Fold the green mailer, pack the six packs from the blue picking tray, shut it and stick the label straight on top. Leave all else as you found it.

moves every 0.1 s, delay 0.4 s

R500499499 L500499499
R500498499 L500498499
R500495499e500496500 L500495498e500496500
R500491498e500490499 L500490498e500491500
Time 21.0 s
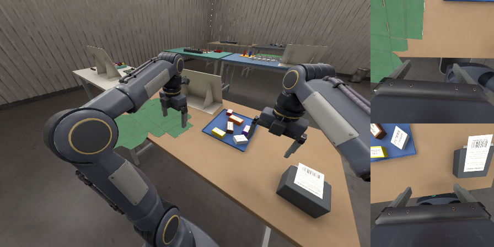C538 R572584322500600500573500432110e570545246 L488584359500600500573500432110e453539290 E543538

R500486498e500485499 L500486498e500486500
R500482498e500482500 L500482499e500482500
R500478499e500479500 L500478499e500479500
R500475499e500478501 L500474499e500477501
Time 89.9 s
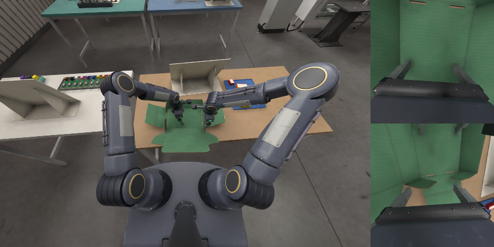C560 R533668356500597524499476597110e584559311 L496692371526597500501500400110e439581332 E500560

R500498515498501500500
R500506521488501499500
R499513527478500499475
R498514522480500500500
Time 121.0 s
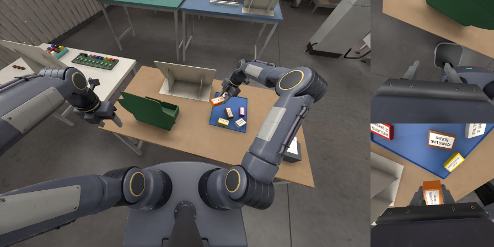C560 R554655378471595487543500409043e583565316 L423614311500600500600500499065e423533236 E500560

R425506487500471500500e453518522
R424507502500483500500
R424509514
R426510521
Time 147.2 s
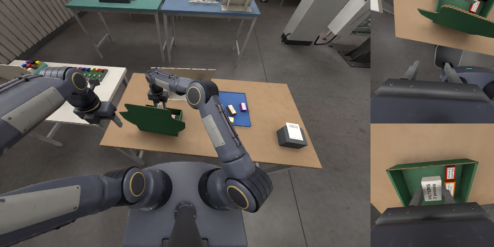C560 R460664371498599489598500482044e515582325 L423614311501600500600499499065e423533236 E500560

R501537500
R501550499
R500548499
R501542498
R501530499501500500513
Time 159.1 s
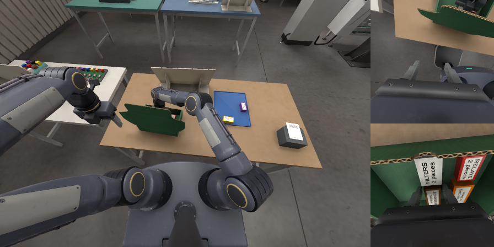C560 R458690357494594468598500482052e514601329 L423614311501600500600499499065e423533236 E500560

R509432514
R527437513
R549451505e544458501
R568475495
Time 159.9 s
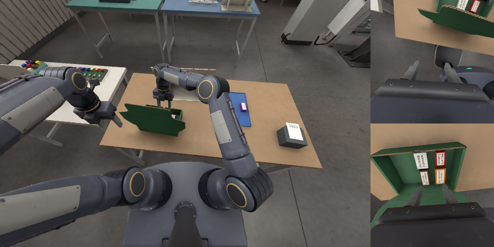C560 R472655363494595468598500482052e525580328 L423614311501600500600499499065e423533236 E500560

R579503486500536500503
R578502493499546500500e557478470
R577501500499548500500e550483470
R578500509499548500500e542488472
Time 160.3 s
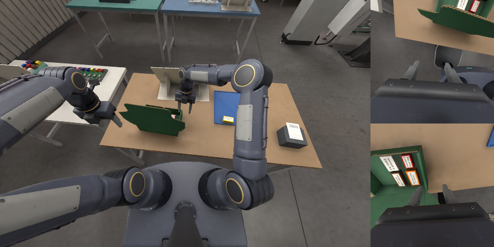C560 R503656356493595469598501479052e550564324 L423614311501600500600499499065e423533236 E500560

R576498514500546499500e533492475
R578498517500547499500
R577498518500547500500
R580499519500548500500
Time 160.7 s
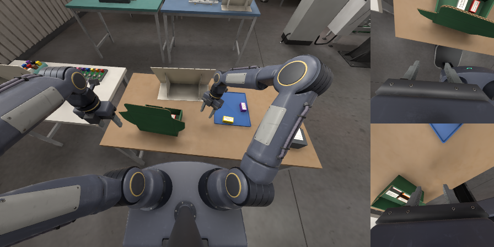C560 R535657355475594479565500424055e574554312 L423614312501600500600499499065e423533236 E500560

R579499518500547500503
R581498518500548500500
R579498518500547500504
R581498518500548499500
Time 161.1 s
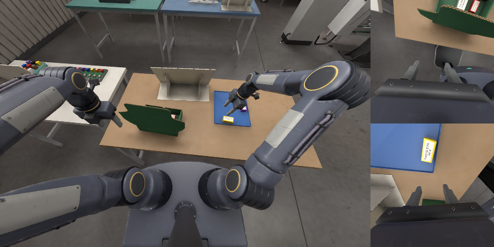C560 R567656362467594499503500400055e586552302 L423614312500600500600500499065e423533237 E500560

R581498517500547499500
R583498517500548499500
R581501516500547499500
R575511513501543499500e513529517
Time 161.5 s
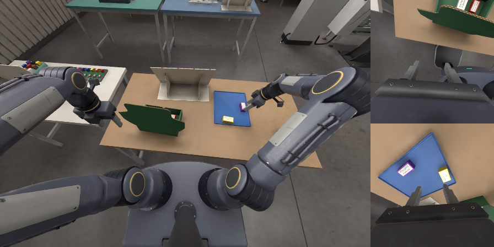C560 R600656370473594519439499421055e592554299 L423614312500600500600500499065e422533237 E500560

R569523510501538499500e516538519
R551534505500524500500e517541516
R530537501500510500500
R513525499
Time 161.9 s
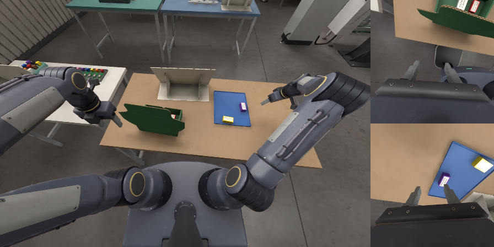C560 R634656377492595531403499477059e596560304 L423614312500600500600500499065e422533236 E500560

hold
R498499500
hold
hold
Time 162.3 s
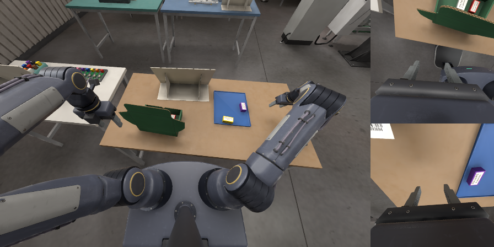C560 R653669378501595532400499507059e602576310 L423614312500600500600500499065e422533236 E500560

hold
R498499500
R497499500
hold
R499498499
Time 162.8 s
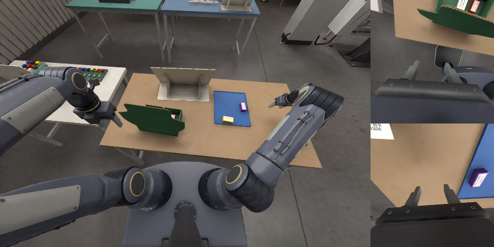C560 R653670378501595532400499506059e603578310 L423614312500600500600500499065e422533236 E500560

hold
hold
B501503500
B502513500
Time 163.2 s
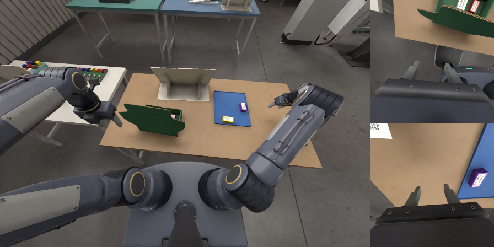C560 R652670379501595532400499506059e603578310 L423614312500600500600500499065e422533236 E500560

B505527500
B508541501
B510552501
B511560501
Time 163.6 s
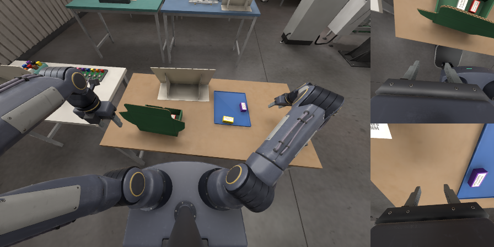C560 R652670379501595532400499506059e603577310 L423614312500600500600500499065e422533236 E500560

B511560500
B511555501
B509548501
B507534501
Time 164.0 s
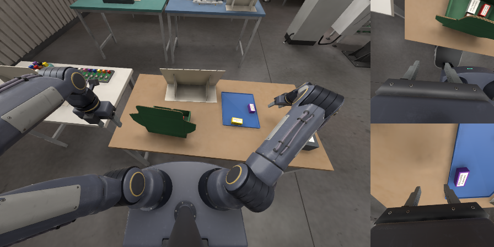C560 R652670379501595532400499506059e605577310 L422614312500600500600500499065e425533236 E500560

B504520500
hold
hold
hold
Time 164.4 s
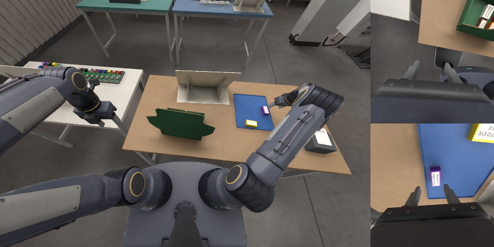C560 R653670378502595532400500506059e606577310 L423614311501600500600499499065e425533236 E500560

hold
hold
hold
hold
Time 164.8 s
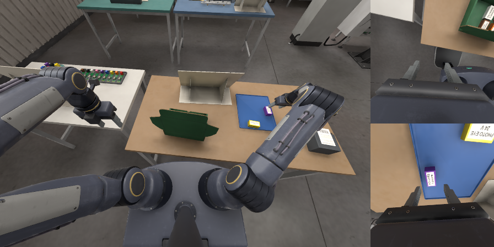C560 R652670379501595532400499506059e603577310 L423614311500600500600500499065e422533236 E500560

R501512497
R502525495
R502534495
R502534497501500499500
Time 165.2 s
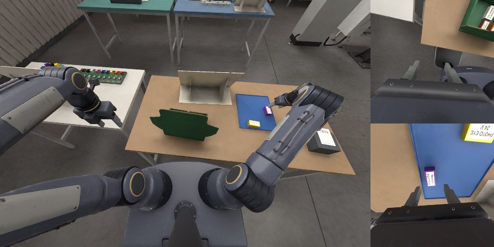C560 R652670379501595532400499506059e603577310 L423614312500600500600500499065e422533236 E500560

R500532498
R499527498
R500516499
R500505499
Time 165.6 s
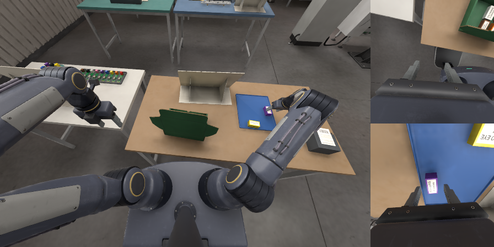C560 R653681378501595532400499506059e605582311 L423614312500600500600500499065e422533236 E500560

hold
R499499499500500500465
hold
hold
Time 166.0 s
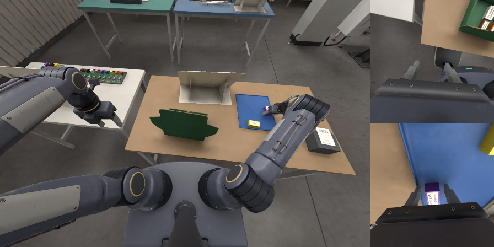C560 R654690377502594533400500506059e607589313 L423614312500600500600500499065e422533236 E500560

hold
hold
hold
hold
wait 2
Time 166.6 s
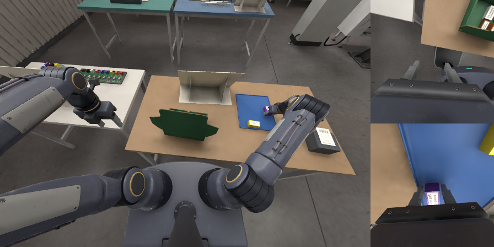C560 R653690377502594533400500506039e607590313 L423614312500600500600500499065e422533236 E500560

hold
R499478499
R499457499500498500500
R497439499500487500500
R493436497500473500500
R480439493500460500500
R466448487500452500500
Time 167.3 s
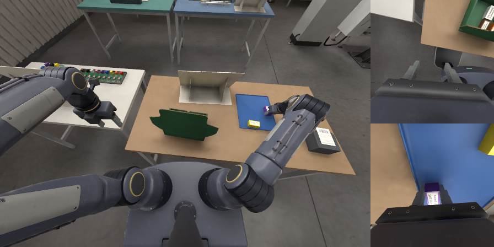C560 R653688377502595533400500506035e606588312 L423614312500600500600500499065e422533236 E500560

R450467481500450500500
R440484477500449500500
R434495474499448501500
R434500473499448501500
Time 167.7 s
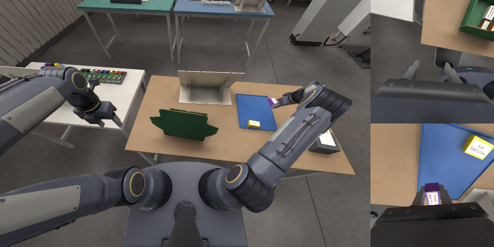C560 R650663376492595532404500473035e605575306 L423614312500600500600500499065e422533236 E500560

R436502473499449500500
R435502473500448500500
R436501473500448501500e489487497
R437502472499448501500e488489499
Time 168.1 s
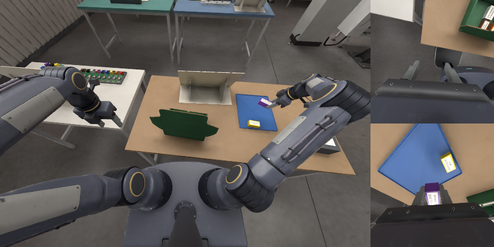C560 R628655368473595518446501416035e602564301 L423614312500600500600500499065e422533237 E500560

R440502473499449500500e485490502
R438502474500448500500e482491505
R439502478500449500500e481493509
R439502483500450500500e479496514
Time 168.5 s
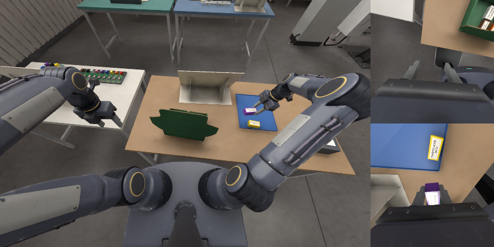C560 R602656357468595496516501401035e597557299 L423614312500600500600500499065e423533237 E500560

R437503490499456500500e476501520
R434504497499466500500
R430505504500481500500
R426505509
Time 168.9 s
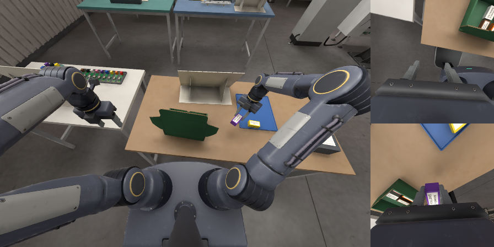C560 R577657347480595475577500437035e590553300 L423614312500600500600500499065e423533237 E500560

R426505511
R424505511500500501500
R425505511
R425505512e456521523
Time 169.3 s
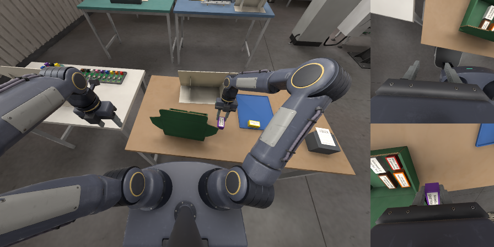C560 R550659346494595468598499481035e579554309 L423614312500600500600500499065e423533236 E500560

R429505511e456523520
R432505511e454524517
R440504509e457523512
R454503507
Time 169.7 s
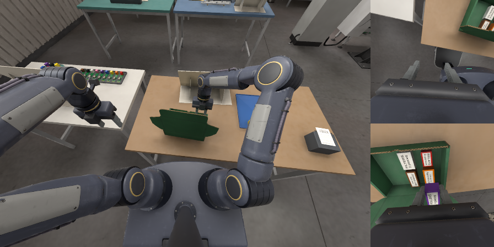C560 R519661351495595468598500483035e562560320 L423614312500600500600500499065e423533236 E500560

R475501504
hold
hold
R502500499
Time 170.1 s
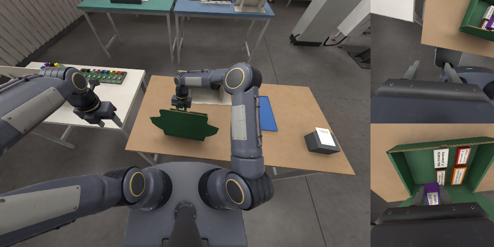C560 R491663355495594468598499482035e543569327 L423614311500600500600500499065e423533236 E500560

hold
hold
R502499499
R503499499
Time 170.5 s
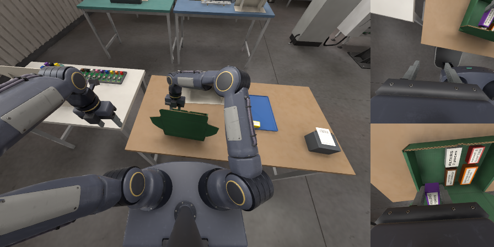C560 R484664357494595468598500482035e539572328 L423614311500600500600500499065e423533236 E500560

hold
hold
hold
R500518492
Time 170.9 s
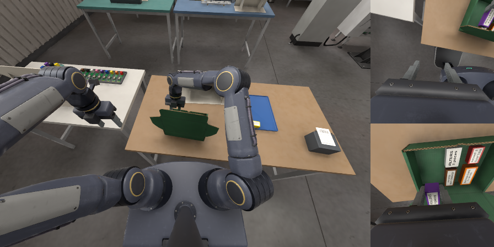C560 R485664357494595468598500482035e539572328 L423614311501600500600499499065e423533236 E500560

R498537487
R498548486
R499547489
R500541493
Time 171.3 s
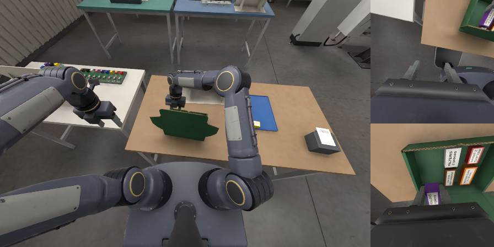C560 R485664357494595468598500482035e539572328 L423614311500600500600499499065e423533236 E500560

R500531497500500500513
R501518499
hold
hold
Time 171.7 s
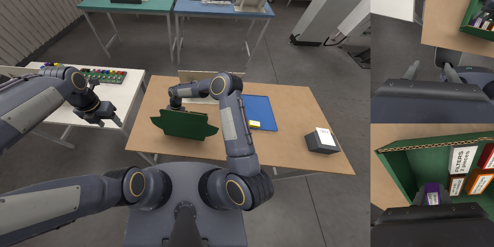C560 R484684351494594468598500482035e536579331 L423614311500600500600500499065e423533236 E500560

R501499499
hold
hold
R500479501
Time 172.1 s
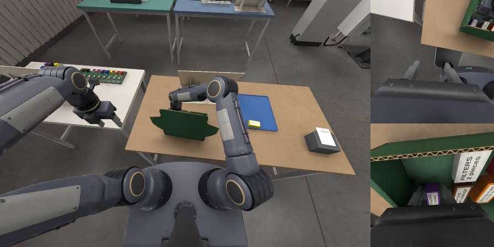C560 R484690351495594468598500482048e534585332 L423614311500600500600500499065e423533236 E500560

R501457503
R502439509e512469490
R507434513e515471489
R523436515
R542448509500500500500
R561469499
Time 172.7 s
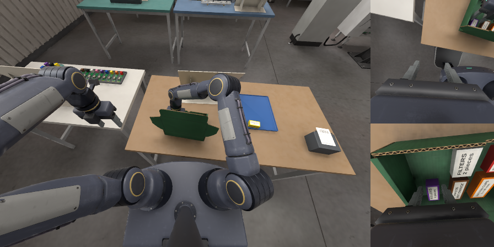C560 R484682352494594468598500482048e536580331 L423614311501600500600499499065e423533236 E500560

R572489489500501500503
R576500485500503500500
R577502484500507499506
R574503485502518498500
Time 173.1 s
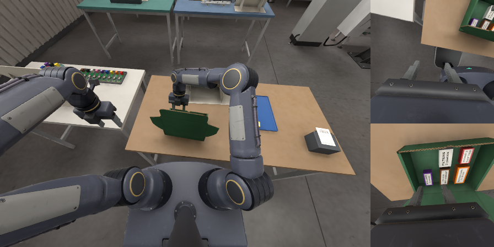C560 R493658357494595468598500482048e545567326 L423614311501600500600499499065e423533236 E500560

R575503485504529498507e545480466
R575502486504535498500
R574502487504536497500
R574503492504536496500
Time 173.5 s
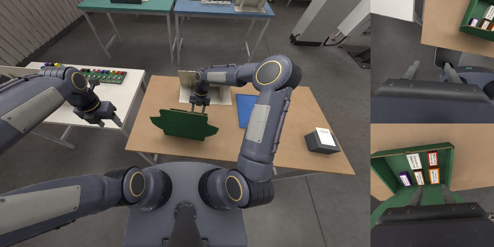C560 R522655353493595469597500477049e565557317 L423614312501600500600499499065e423533236 E500560

R575503497503536496505
R576504506503536496500
R576504513503536495500
R576504517501536495500
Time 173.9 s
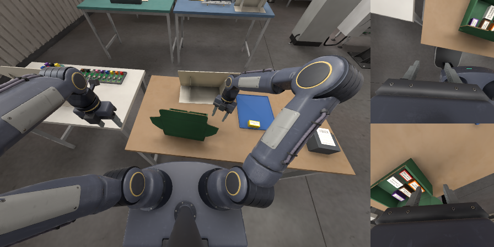C560 R553657347484597480577500437056e581549302 L423614312500600500600500499065e423533237 E500560

R575506518501537494503
R570517515501536494500e516521513
R560528511501532495500e518526516
R545536505500521497500
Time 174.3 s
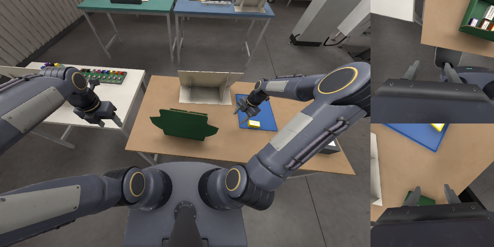C560 R584659349482598493536500407061e589548295 L423614312500600500600500499065e423533237 E500560

R527536502
R512524500
hold
R499499499
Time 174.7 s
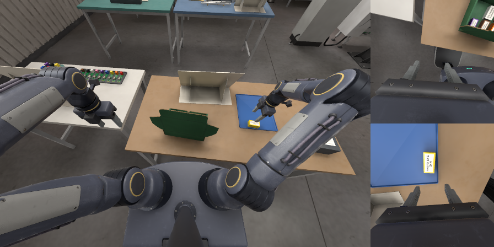C560 R613665355488599501486500401064e595556300 L423614312500600500600500499065e423533237 E500560

hold
R499501499
R501509499
R502519498
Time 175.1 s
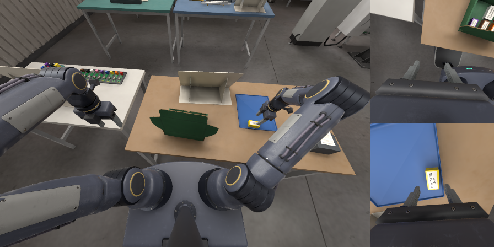C560 R620675356489599502479500402064e599564304 L423614312500600500600500499065e422533236 E500560

R502525497
R501526498
R500523498
R499519499
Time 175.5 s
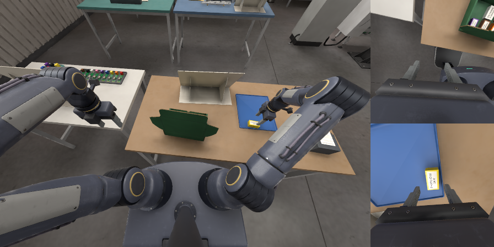C560 R620677356490599502479500402064e599565304 L423614312500600500600500499065e423533237 E500560

R499510499
R500504499
hold
R500499499500501500464
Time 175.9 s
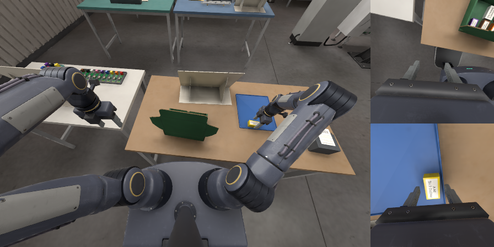C560 R621688355489599502479500402064e602571308 L423614312500600500600500499065e422533237 E500560

hold
hold
hold
hold
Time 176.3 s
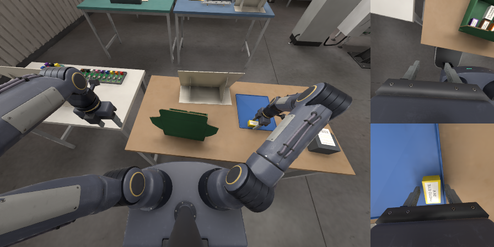C560 R621690355489599502479500402064e602573309 L423614312500600500600500499065e422533236 E500560

hold
hold
hold
hold
